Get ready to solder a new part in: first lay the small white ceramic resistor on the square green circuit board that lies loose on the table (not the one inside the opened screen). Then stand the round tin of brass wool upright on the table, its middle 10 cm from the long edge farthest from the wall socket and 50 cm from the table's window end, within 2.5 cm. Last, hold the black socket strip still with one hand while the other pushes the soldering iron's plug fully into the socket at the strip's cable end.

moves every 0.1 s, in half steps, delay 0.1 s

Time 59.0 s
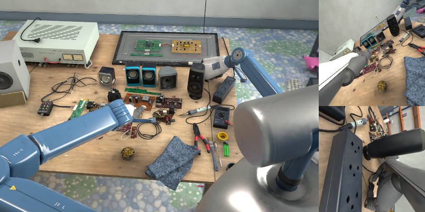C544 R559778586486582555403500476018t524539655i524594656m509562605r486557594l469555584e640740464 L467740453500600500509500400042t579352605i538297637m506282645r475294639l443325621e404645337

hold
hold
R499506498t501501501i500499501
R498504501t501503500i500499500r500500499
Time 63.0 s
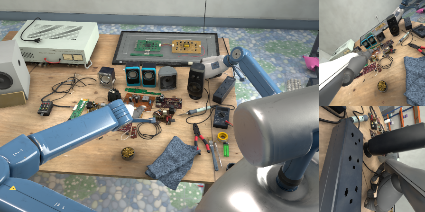C544 R558779590485582555404500473019t524538655i524597657m509561603r486557592l470556584e637739467 L467740453500600500509500400042t579352605i538297637m506282645r475294639l443325621e404645337

Rt500499500
Rt500501499i499500500
Ri500499500
Rt500501500i501498500
Ri501497499
Ri501497499
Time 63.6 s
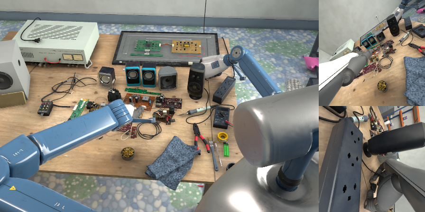C544 R558779590484582555404500472022t524537654i523599658m509562606r486557594l469556585e636738468 L467740453500600500509500400042t579352605i538297637m506282645r475294639l443325621e404645337

Ri500497499
R500496500500498500500i500498499
R499494503500494500500i500497499m500500499l501500499
R496492506500490500500t500503499i501495498m500500496r500500497l501500497
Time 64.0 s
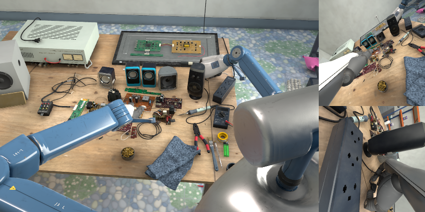C544 R558779590484582555404500471020t524538655i524596657m509562606r486557594l469556585e636737468 L467740453500600500509500400042t579352605i538297637m506282645r475294639l443325621e404645337

R493494509500488500500t500500499i500499500m499500500r500500501l501500500
R492496512500486500500t499500500i500501500m500500501r500500501l500500501
R494498511500488500500t500499501
R494500507500492500500m500500501
